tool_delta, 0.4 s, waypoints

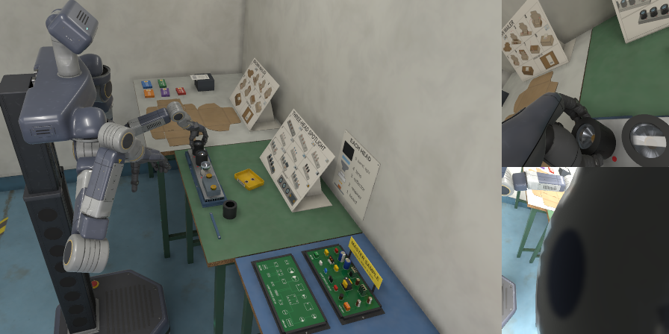R -267 739 966, 0 100 1, 42 -1 91, 96, tips 15 -12 123, 21 106 124, 4 106 125, -13 107 122, -28 104 102. L -185 1018 1616, 0 100 0, -67 0 -75, 50, tips 16 -13 124, 24 -78 125, 7 -78 125, -10 -40 60, -21 -40 54. Base. Camera 1106, 4 57 82, 100 -7 0

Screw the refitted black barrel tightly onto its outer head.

R500501500t500500500i500500500r500500500 L500500500500500598485t499490499i500505499m500505499r500499497l500499498 B500500500
